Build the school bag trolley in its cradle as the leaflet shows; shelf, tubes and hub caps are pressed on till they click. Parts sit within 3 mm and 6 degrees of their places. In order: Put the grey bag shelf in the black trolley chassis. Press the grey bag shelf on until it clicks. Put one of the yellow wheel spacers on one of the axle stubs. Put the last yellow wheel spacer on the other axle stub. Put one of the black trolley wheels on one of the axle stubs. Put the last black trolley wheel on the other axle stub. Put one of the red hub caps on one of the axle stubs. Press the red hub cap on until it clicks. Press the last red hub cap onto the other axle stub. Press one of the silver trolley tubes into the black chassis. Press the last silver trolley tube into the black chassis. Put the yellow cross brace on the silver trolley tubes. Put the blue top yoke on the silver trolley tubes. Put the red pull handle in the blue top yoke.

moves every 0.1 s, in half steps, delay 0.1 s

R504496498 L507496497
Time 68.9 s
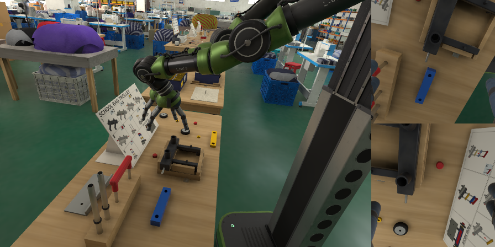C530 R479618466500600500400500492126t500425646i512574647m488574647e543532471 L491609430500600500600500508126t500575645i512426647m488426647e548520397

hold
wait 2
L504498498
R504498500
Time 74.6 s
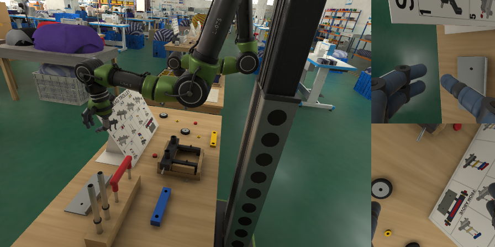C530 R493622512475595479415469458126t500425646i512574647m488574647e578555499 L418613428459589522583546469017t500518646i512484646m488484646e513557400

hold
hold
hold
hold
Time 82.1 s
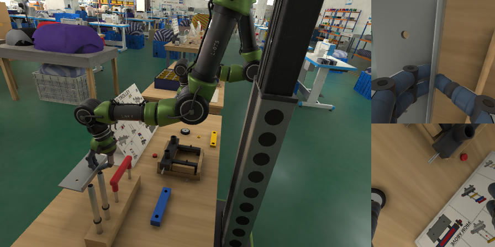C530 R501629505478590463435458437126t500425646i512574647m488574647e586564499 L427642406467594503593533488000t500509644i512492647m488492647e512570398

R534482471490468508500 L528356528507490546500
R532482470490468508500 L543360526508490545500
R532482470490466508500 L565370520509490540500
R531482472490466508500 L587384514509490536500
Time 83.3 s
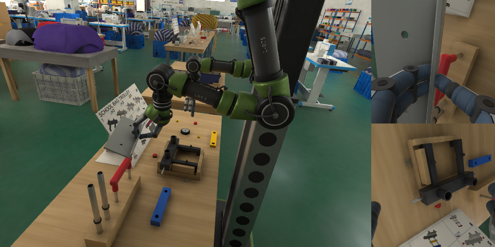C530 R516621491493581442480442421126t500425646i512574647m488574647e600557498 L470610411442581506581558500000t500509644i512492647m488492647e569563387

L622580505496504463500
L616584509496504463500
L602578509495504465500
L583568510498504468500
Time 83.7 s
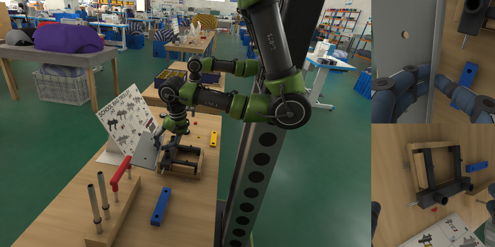C530 R517620490495580441483441421126t500425646i512574647m488574647e602556499 L489623412458591505591542497000t500509644i512492647m488492647e576559380

L554544507499504478500
L528524503
hold
hold
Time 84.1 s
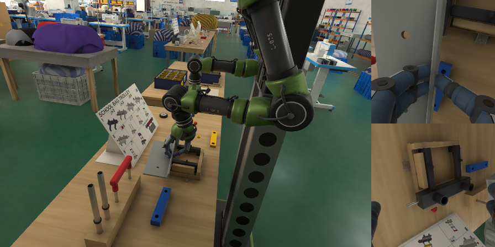C530 R517620490495580441483441421126t500425646i512574647m488574647e602556499 L498630413469595505595531495000t500509644i512492647m488492647e576558376

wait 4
R497500501 L497500501
hold
Lt500474485
L497500501
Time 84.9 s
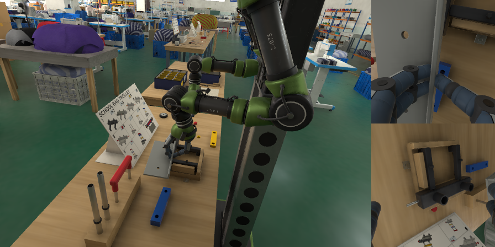C530 R517620490495580441483441421126t500425646i512574647m488574647e601556499 L498630413469595505595531495000t500509644i512492647m488492647e576558377

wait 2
L500500500
B500499500
B497492500
B492478500
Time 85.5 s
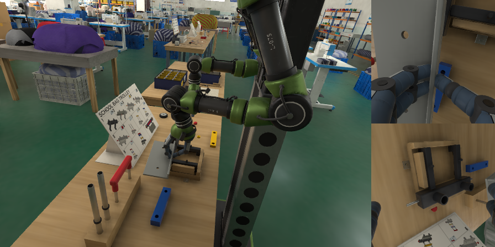C530 R516620490495580441483441421126t500425646i512574647m488574647e601556499 L498630413469595505595531495000t500509644i512492647m488492647e575558377

B487463500
B484453500
R508500514497500501500 B482448500
B482449501
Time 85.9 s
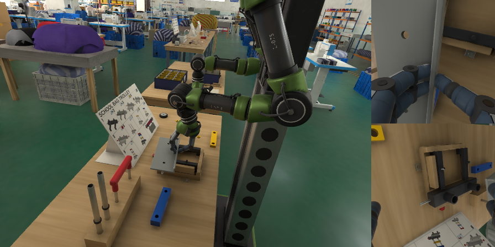C530 R523620502495581441483441421126t500425646i512574647m488574647e608556511 L504631425470595506595530495000t500509644i512492647m488492647e582558389

B485457501
B490470500
Lt500475486i500524486 B495485500
hold
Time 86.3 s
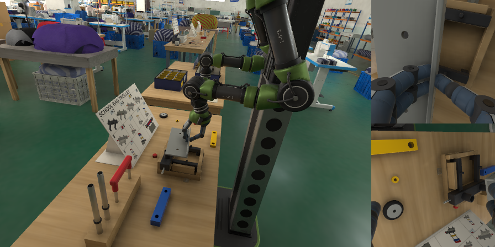C530 R534620521494580440483440422126t500425646i512574647m488574647e617556528 L515630444469595504595531495000t500509644i512492647m488492647e592558406

hold
hold
hold
hold
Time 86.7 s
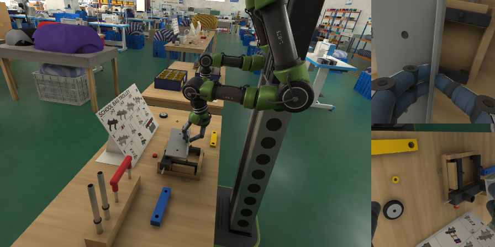C530 R533620519495580441483441421126t500425646i512574647m488574647e618556529 L514631443470595505595531495000t500509644i512492647m488492647e592558407

hold
hold
hold
R498500496
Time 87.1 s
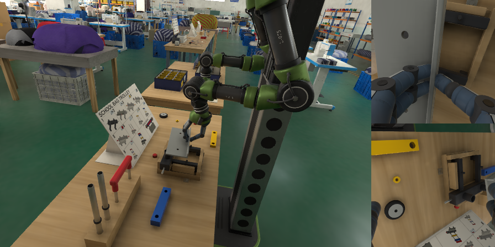C530 R533620521495580440483440422126t500425646i512574647m488574647e618556529 L515630444469595505595531495000t500509644i512492647m488492647e592558407

hold
hold
hold
L526510511496508495500
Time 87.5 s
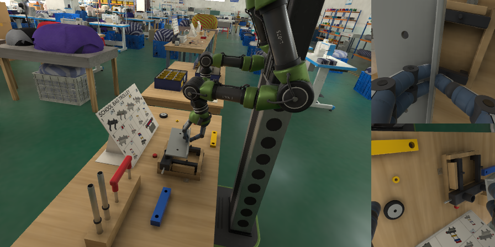C530 R533620520495580440483440421126t500425646i512574647m488574647e618556529 L514630443470595505595531495000t500509644i512492647m488492647e592558407

L550522518493514491500
L567542528491518488500
L565558532493516484500
L550566530495512485500
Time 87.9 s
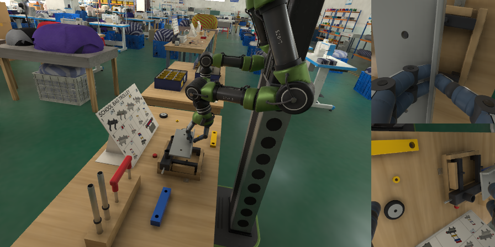C530 R533620520495580440483440422126t500425646i512574647m488574647e618556529 L520633446473596504596527489000t500509644i512492647m488492647e590558401

L531564523498506487500
L517546515m500525486
hold
hold
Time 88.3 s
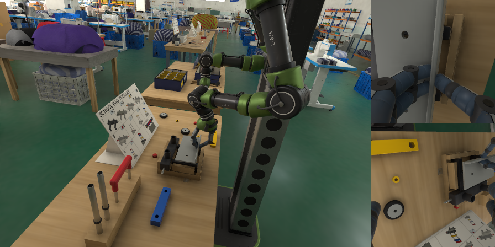C530 R533620520495580440483440422126t500425646i512574647m488574647e618556529 L527643450480598503597520484000t500509644i512492647m488492647e582560396

hold
hold
hold
L499506502499502502500
L496514502
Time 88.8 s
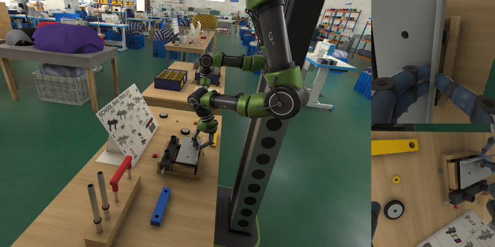C530 R533620520495580440483440422126t500425646i512574647m488574647e618556529 L527645450481598503597520484000t500509644i512492647m488492647e582560396

L496518502
L499516502499500502500
L500514500
L501514498
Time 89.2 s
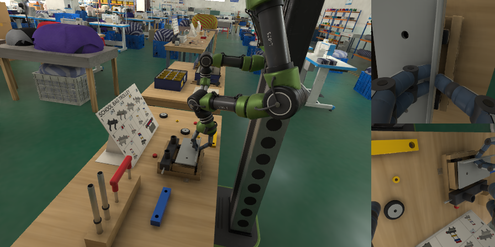C530 R533620520495580440483440422126t500425646i512574647m488574647e618556529 L527647450480598503596520483000t500509644i512492647m488492647e581560397

L500514500
L500514500t500476487i500525486m500525485
L500514500
L500514500
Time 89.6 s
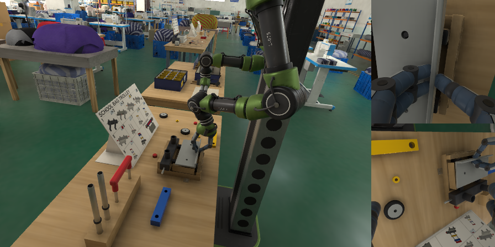C530 R533620520495580440483440422126t500425646i512574647m488574647e618556529 L527649450480598503596521483000t500509644i512492647m488492647e580561397

L500510500
hold
hold
hold
